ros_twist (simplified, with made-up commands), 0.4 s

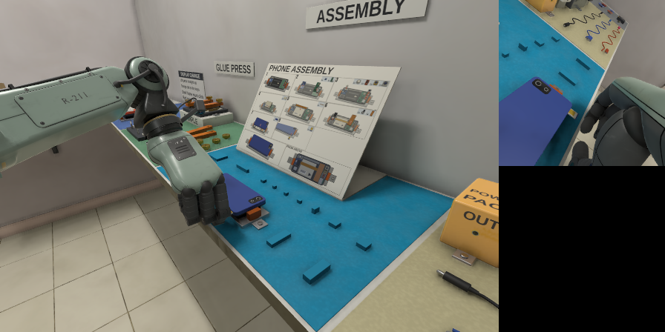R 419 127 19, 2 3 -100, 34 -94 -3, 5, tips 22 38 129, 24 74 130, 8 52 89, -13 48 80. Camera 374 -263 301, 29 86 -43, 94 -34 -4

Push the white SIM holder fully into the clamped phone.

twist: {linear: {x: -0.014, y: 0.024, z: -0.007}, angular: {x: -0.07, y: 0.02, z: 0.25}}
gripper: {position: 0.005}
thumb: {thumb_x: 0.000, thumb_y: 0.000, thumb_z: 0.000}
index: {index_x: 0.000, index_y: 0.000, index_z: 0.000}
middle: {middle_x: 0.000, middle_y: 0.000, middle_z: 0.000}
ring: {ring_x: 0.000, ring_y: 0.000, ring_z: 0.000}
